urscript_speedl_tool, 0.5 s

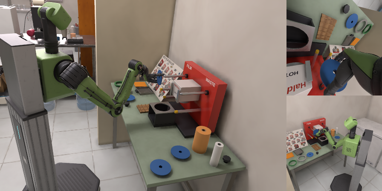R 148 514 1311, 97 12 23, -24 72 65, 96, tips 15 -11 123, 21 102 125, 4 102 125, -13 98 122. Base. Camera 775, 3 44 90, 100 -8 0

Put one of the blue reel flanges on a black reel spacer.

speedl(in_tool([-0.017, 0.012, 0.009, -0.02, -0.10, -0.06]), a=5)
rq_move(33)
set_thumb([0.000, 0.000, 0.000])
set_index([0.000, 0.000, 0.000])
set_middle([0.000, 0.000, 0.000])
set_ring([0.000, 0.000, 0.000])
set_base([0.000, 0.000, 0.000])
